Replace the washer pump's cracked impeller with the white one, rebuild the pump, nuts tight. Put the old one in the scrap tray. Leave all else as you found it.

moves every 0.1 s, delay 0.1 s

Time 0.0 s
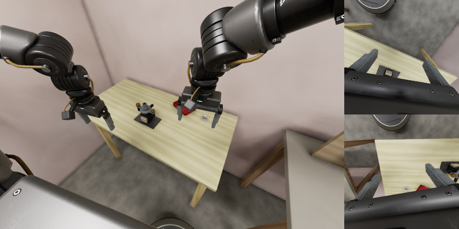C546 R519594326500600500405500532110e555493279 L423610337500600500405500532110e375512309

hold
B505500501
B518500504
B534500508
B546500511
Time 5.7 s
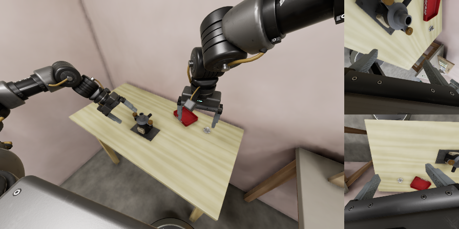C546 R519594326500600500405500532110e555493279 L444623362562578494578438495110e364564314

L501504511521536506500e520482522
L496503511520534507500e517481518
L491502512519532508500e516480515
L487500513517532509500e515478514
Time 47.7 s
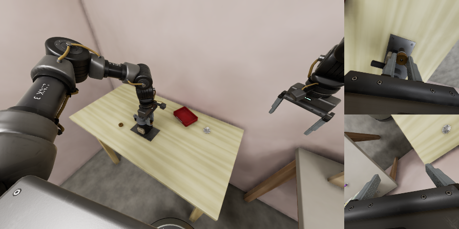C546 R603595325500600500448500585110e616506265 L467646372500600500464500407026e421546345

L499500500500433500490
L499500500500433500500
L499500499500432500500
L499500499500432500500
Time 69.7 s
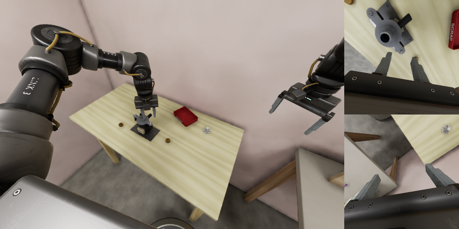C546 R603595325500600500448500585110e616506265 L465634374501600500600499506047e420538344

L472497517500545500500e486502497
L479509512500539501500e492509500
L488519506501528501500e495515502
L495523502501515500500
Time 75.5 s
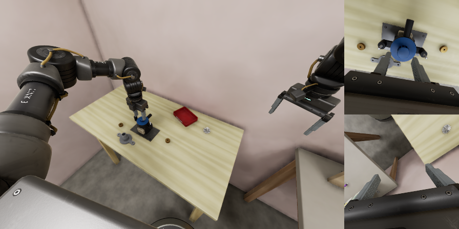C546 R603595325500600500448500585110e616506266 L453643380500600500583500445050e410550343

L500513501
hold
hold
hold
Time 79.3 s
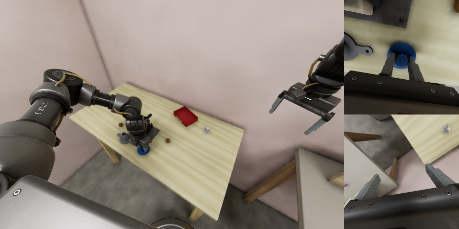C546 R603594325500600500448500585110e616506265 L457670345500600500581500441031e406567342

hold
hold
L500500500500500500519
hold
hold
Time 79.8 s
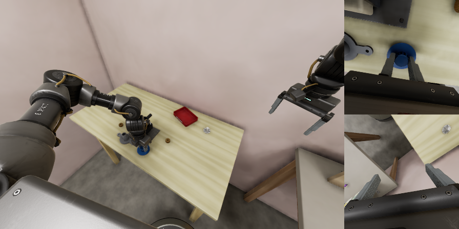C546 R603595325500600500448500585110e616506266 L457671345500600500581500441032e406568342

hold
L500500500
hold
L500497500
L500491500
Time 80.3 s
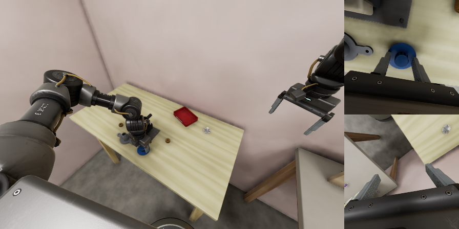C546 R603595325500600500448500585110e616506266 L457671345500600500581500441050e406568342

L500479502502500499500
L500466507505500497500
L500458517508501494478
L498456531511501492500
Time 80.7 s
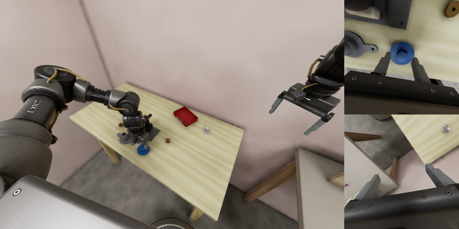C546 R603595325500600500448500585110e616506265 L457662347503600504581500441050e403563341

L496461543512501491500
L495468552513500491500
L495475557513500491500e480491489
L495481559513501491500
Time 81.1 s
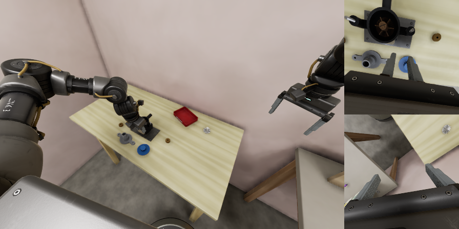C546 R603595325500600500448500585110e616506266 L456647364515597520580500440028e393556337

L496493549512501492500
L497508533510501493500
L499519517507500495500
L499520507
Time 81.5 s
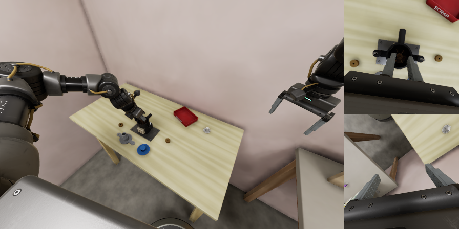C546 R603595325500600500448500585110e616506266 L455647381525591534580500439028e386559333

L500514501
L500507499
hold
hold
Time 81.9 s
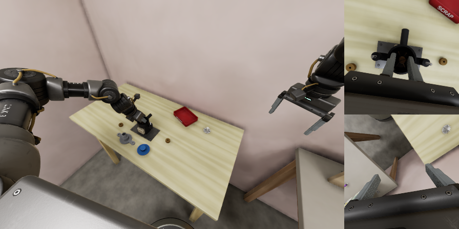C546 R603595325500600500448500585110e616506265 L455651382526590535580500440028e386561333

L500500499500500500478
hold
hold
hold
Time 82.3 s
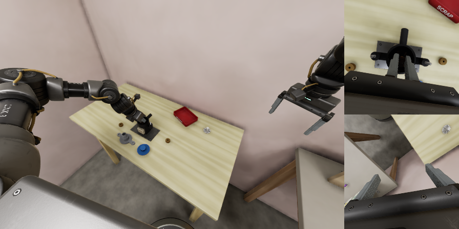C546 R603595325500600500448500585110e616506266 L455651381526590535580500439015e386561333

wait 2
L500498500
L500494500
L500488500
L500482500
L500474500
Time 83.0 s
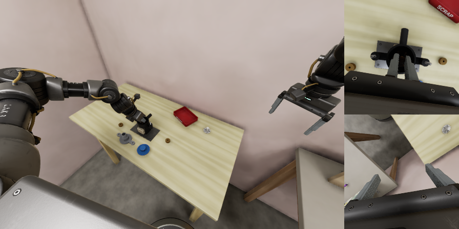C546 R603595325500600500448500585110e616506265 L455650381526590534580500439015e386561332

L500468500
L500462499
L499471497
L500488500
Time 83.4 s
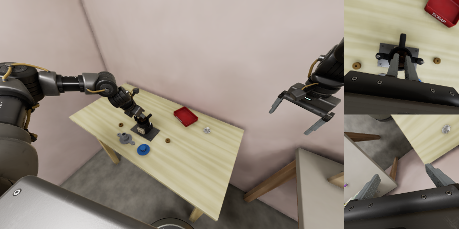C546 R603595325500600500448500585110e616506266 L455640381526590535580500440015e385556332

L501502502
hold
hold
hold
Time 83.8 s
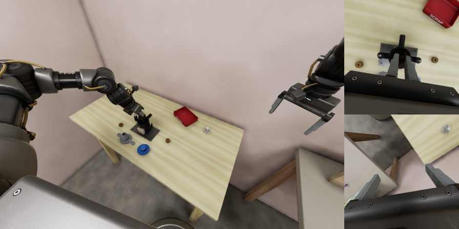C546 R603595325500600500448500585110e616506265 L455638381526590535580500440015e384555332

hold
hold
L507501504
L517503508500499500500e518497511
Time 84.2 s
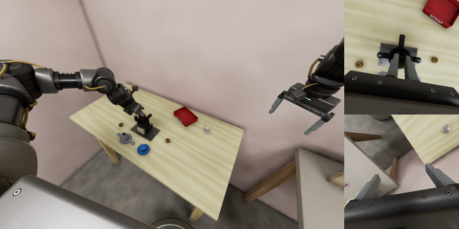C546 R603595325500600500448500585110e616506266 L455638381526590535580500440015e385555333

L529505512
L538506515500498500500
L546509518500497500500
L552511521500497500500
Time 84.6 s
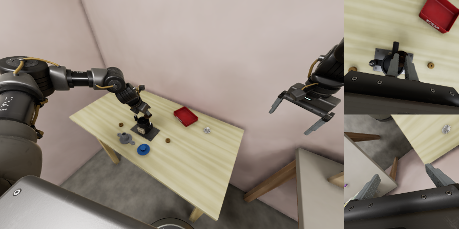C546 R603595325500600500448500585110e616506266 L464639385526590535580500441015e394555338

L556513522501497500500
L556513522501497500500
L555515522501497500500
L554516522500497500500
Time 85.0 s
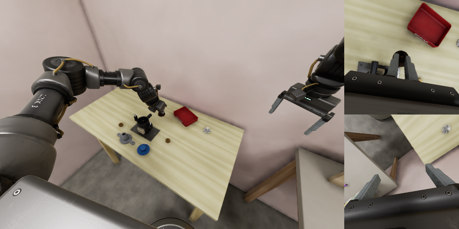C546 R603595325500600500448500585110e616506265 L485644393524590536583500444015e416558345

L554519521500497500500
L552523521501496500500
L549529520501496500500
L543533518501497500500
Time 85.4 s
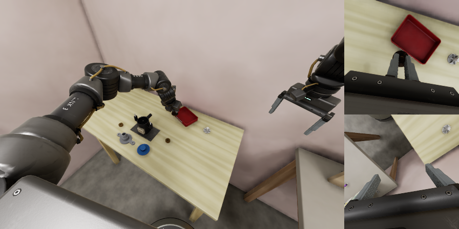C546 R603595325500600500448500585110e616506265 L506652401522590537585500448015e442566347

L531534512501497500500
L517531507
L505523504
L500516502
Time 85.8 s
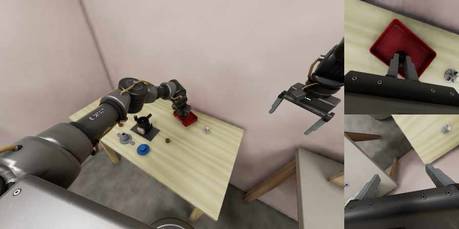C546 R603595325500600500448500585110e616506265 L519664406521590538587500451015e462577341

L499508501
hold
hold
L500501500500500500519
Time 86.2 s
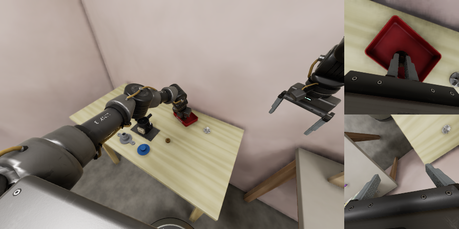C546 R603595325500600500448500585110e616506266 L520668407521590538587500451015e466580340

hold
hold
hold
L500499500
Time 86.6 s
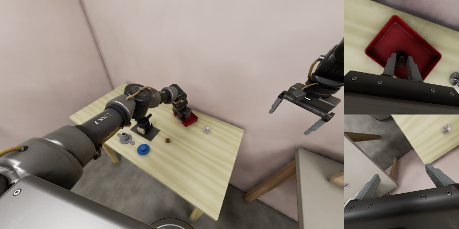C546 R603595325500600500448500585110e616506266 L520669407521590538587500451033e465580340

hold
L500498499
L500494500
L500488500
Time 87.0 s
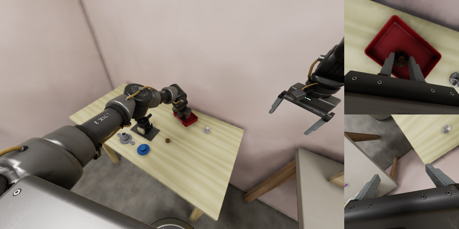C546 R603595325500600500448500585110e616506266 L520668407521590538587500451034e465580340

L504477497500502500500
L512471490500504500500
L526472480501507499500
L537481471501508499500
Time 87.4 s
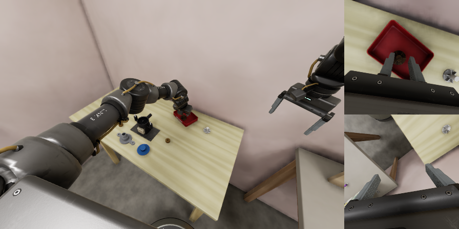C546 R603595325500600500448500585110e616506265 L522661405522590538586501449034e463575342

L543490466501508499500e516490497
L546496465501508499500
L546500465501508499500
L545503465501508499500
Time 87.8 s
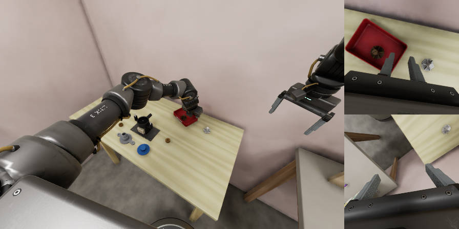C546 R603595325500600500448500585110e616506266 L537655393527589537580500441034e467570341

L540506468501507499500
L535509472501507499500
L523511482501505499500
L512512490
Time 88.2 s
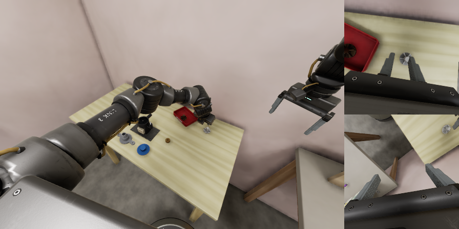C546 R603594325500600500448500585110e616506266 L554658380532588535573500432034e478573336

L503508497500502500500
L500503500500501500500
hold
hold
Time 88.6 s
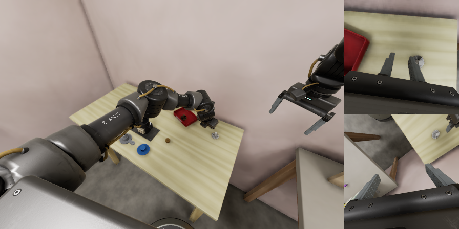C546 R603595325500600500448500585110e616506265 L555661378533588535572500430034e479575335

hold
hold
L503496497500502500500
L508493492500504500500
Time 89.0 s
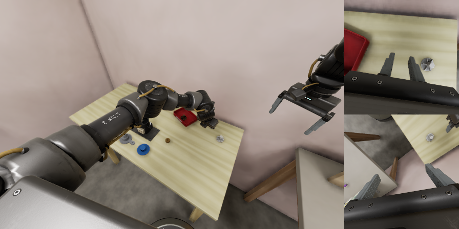C546 R603595325500600500448500585110e616506266 L555661378533588535572500430034e479575335

L519492482500508500500
L529494473500512500500
L536497466500514500500
L535501468500513500500
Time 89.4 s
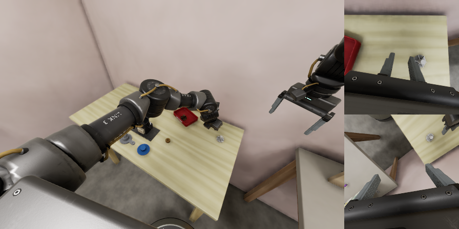C546 R603594325500600500448500585110e616506265 L562658372536588531565500424034e482573334

L526506475500510500500
L514508486500507500500
L505506495
hold
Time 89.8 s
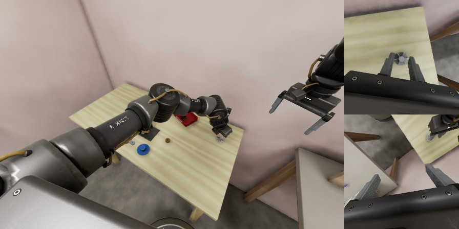C546 R603595325500600500448500585110e616506266 L572660362540588526553501415034e489575329

hold
hold
hold
L500504500
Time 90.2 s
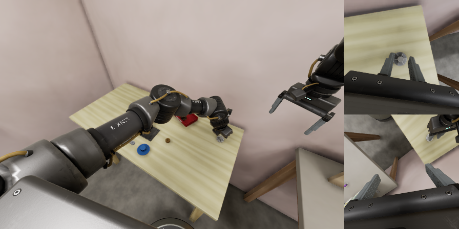C546 R603594325500600500448500585110e616506265 L573661362540588525552500415034e490575329

L499509500
L499515499
L500518499
L500517499
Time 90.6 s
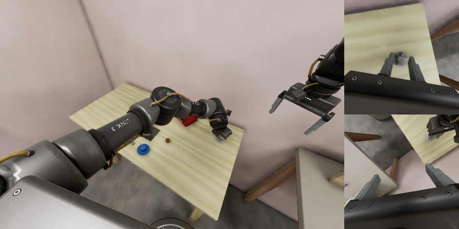C546 R603594325500600500448500585110e616506265 L572664362541588525552500415034e490577328

L500513500
hold
L500502500
hold
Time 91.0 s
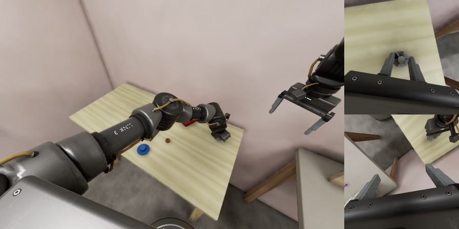C546 R603595325500600500448500585110e616506265 L572669362540588525552500415034e491581326

L500500500500500500473
hold
hold
hold
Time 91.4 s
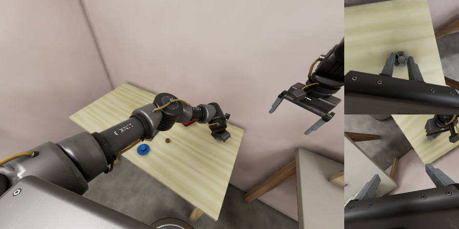C546 R603595325500600500448500585110e616506265 L573669362540588525552500415023e491581326

hold
hold
L499496499
L499490499
L494479501
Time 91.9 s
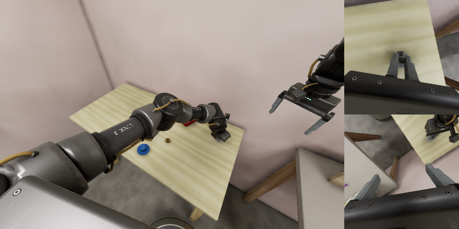C546 R603595325500600500448500585110e616506265 L573669361540588525552500415015e491581326

L486467503
L473460505
L460460506
L449465508499501500500e446467529
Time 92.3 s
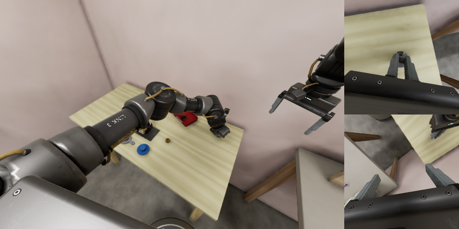C546 R603595325500600500448500585110e616506266 L568658362541588526553501415015e483572333

L444471508
L441477508
L441481508
L439483509
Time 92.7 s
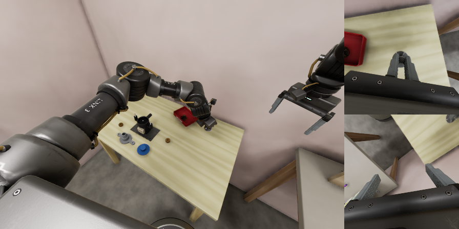C546 R603594325500600500448500585110e616506265 L548646366541588525552500414015e462561343

L438486509500501500500
L438487509
L438489509e440487499
L438489510
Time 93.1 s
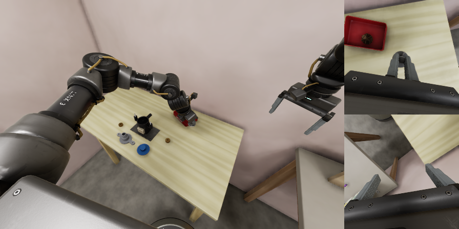C546 R603594325500600500448500585110e616506265 L524640369541588525551500414015e438556347

L438491509
L439492509
L439493509
L438494509500501500500
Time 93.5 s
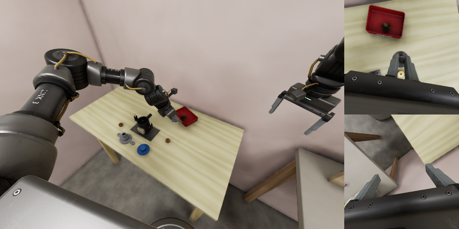C546 R603595325500600500448500585110e616506266 L497636374541588525551500414015e409552343

L438495509e450495480
L438499509
L439502509
L442510509
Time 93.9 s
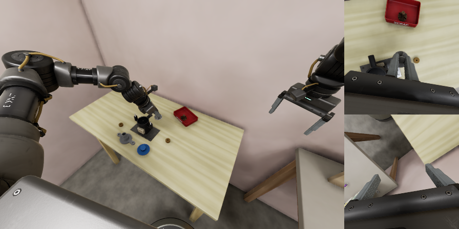C546 R603595325500600500448500585110e616506265 L476634378542587525550500414015e394551337

L449518508
L464523506500501501500
L481522503
R501500500 L495516501
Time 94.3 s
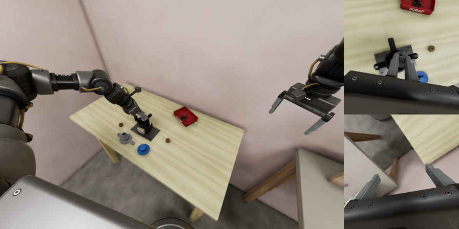C546 R603595325500600500448500585110e616506266 L457640381542588524550500413015e382555330

hold
hold
L500499500
hold
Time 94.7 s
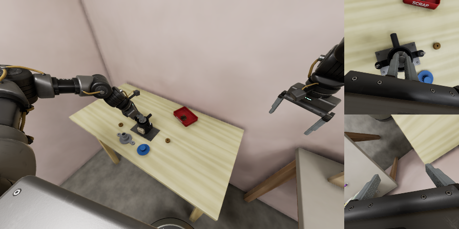C546 R603595325500600500448500585110e616506265 L455644381541588524549501413015e381557330

hold
hold
L501502500
L500505500
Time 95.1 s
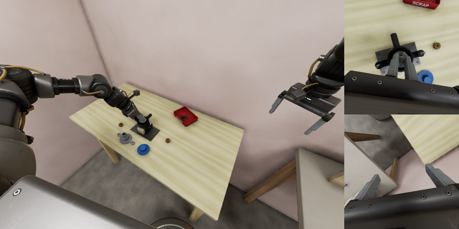C546 R603595325500600500448500585110e616506265 L455644381541588524549501413015e381557330

L500507500
L500507500
L500509499
L500513499
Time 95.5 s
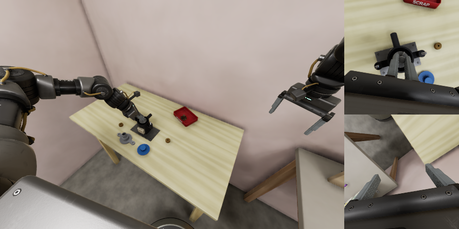C546 R603594325500600500448500585110e616506266 L455646382542588524549501413015e382558331

L500517499
L499520500
L499520500e505504503
L499518500e505504503
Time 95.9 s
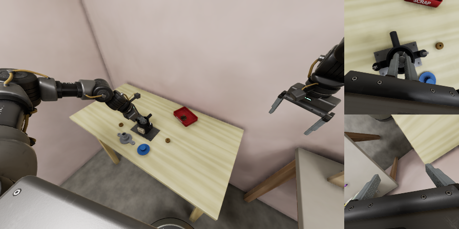C545 R603595325500600500448500585110e616506266 L455649382542587525549501413015e382560331

L499514500
hold
hold
hold
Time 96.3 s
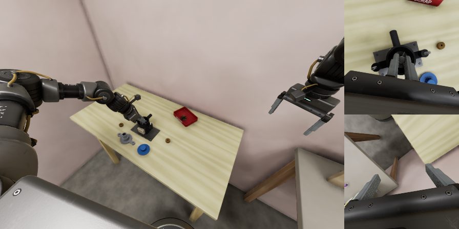C545 R603595325500600500448500585110e616507267 L455651382542587525549501413015e382561332

hold
L499508499
L499505499
L499502499
L499499500
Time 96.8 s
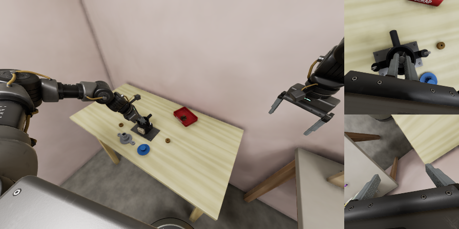C546 R603595325500600500448500585110e616506266 L455651382542587525550501413015e382561331

L499498500
hold
hold
L500500499
hold
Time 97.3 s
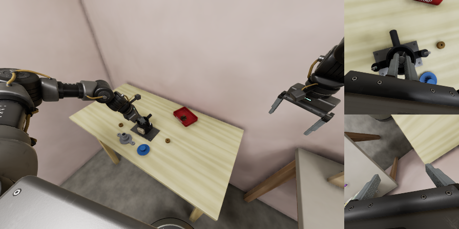C546 R603595325500600500448500585110e616506266 L455651381541588524549501413015e383560331

hold
hold
L499500499500500500513
hold
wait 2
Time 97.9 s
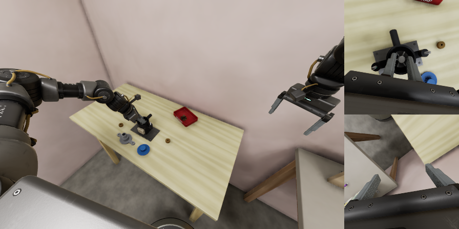C546 R603595325500600500448500585110e616506266 L455651381541588524549501413028e382560331

L500497500
L500490501
L501482496498500502500
L501476484495500507500
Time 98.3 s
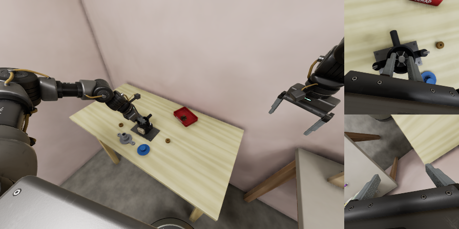C546 R603595325500600500448500585110e616506265 L455649381541588524550501413028e382560331

L502479469492500512522
L503495454491500516500
L505513444490500517500
L505526441490500517500e533498519
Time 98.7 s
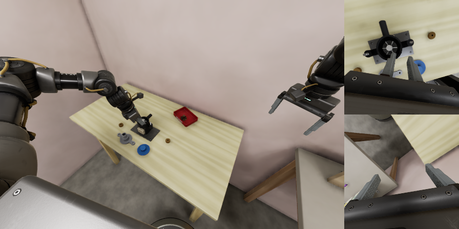C546 R603595325500600500448500585110e616506266 L456644368527595515550500413035e385553333

L504532446490500516500
L503536454491500515500
L502535464492500512500
L501529479495500509500
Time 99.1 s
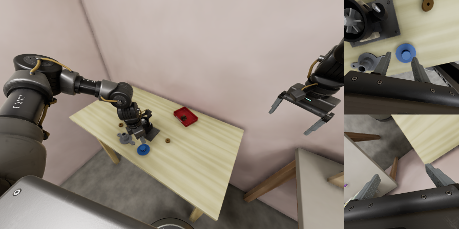C546 R603595325500600500448500585110e616506266 L457656348506600504550500413050e399554340

L500519491497500505500
L500509498
hold
hold
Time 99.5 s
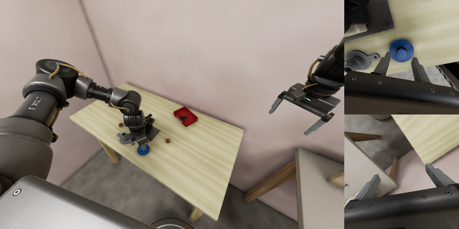C546 R603595325500600500448500585110e616506265 L457663345500600500550500413050e406559342

hold
L500504500
L499508500
L499515499
